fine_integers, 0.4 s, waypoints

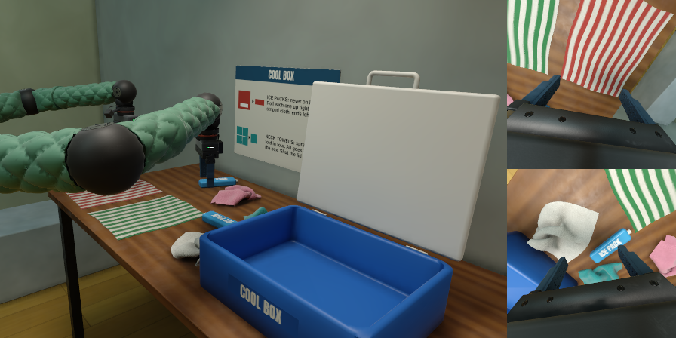R 672 -524 188, 0 0 -100, 53 85 0, 93. L 743 6 193, 0 0 -100, 0 100 0, 110. Camera -76 -1317 525, 74 61 -27, 64 -77 3
67184,-52393,18762,-8633,-30167,3,9300,74269,633,19336,2,-31395,-39,11000

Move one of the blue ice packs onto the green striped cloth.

70782,-52002,16271,-13908,-28116,-24,8700,74285,633,19343,5,-31406,-19,11000
